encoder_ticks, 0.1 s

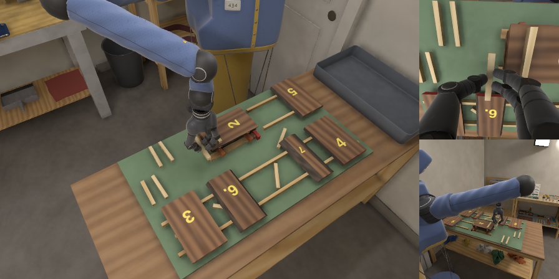R joints 115 44 -120 118 -71 9 48, 678 -254 123, 1 0 -100, -39 92 -1, 8, tips 0 -14 176, 15 16 178, -15 15 178. Torso joints 705. Base. Camera 1326 -326 1032, -59 9 -80, 14 99 1
3354,2549,683,3388,1236,2150,2591,8,0,-14,176,15,16,178,-15,15,178,705,0,0,2048

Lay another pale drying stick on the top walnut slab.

3365,2518,709,3439,1232,2167,2669,0,0,9,164,15,-2,170,-15,-4,169,706,0,0,2048
